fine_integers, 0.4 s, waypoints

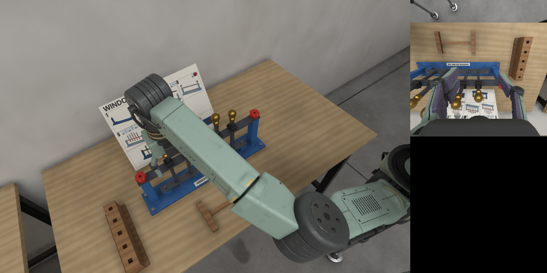R 712 286 320, 0 0 -100, 34 94 0, 80. Base. Camera 398 462 874, 43 -42 -80, -78 -62 -9
71190,28565,32041,5416,30934,43,7990,0,0,0

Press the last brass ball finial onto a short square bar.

done
